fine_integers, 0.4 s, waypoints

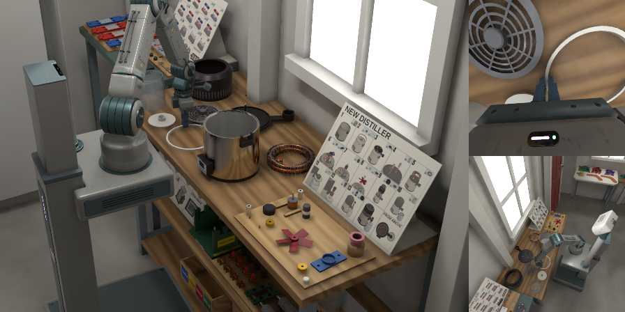R 388 317 15, 0 -1 -100, -17 -99 1, 5. Base. Camera -460 -1819 1363, 37 75 -55, 90 -44 0
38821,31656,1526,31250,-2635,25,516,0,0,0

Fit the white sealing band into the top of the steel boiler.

39204,29654,15912,31256,-2632,40,36,-3,1,3
